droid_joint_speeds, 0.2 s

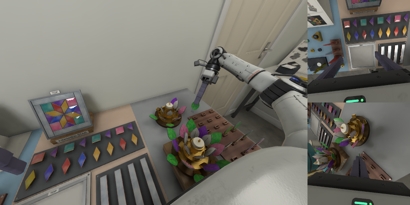R joints 71 64 -59 60 -74 114 -25, 426 -444 103, -24 49 -84, 36 -76 -55, 2. L joints 120 64 -93 121 -67 103 -121, 350 270 219, 0 0 -100, 0 -100 0, 128. Torso joints 310. Base. Camera 145 -37 479, 67 -33 -66, -44 -90 0

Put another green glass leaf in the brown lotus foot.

[-0.06, -0.27, 0.13, -0.90, 0.33, -0.19, 0.40, 1.00, 0.00, 0.00, 0.00, 0.00, 0.00, 0.00, 0.00, 0.00, 0.000, 0.000, 0.000, 0.00]
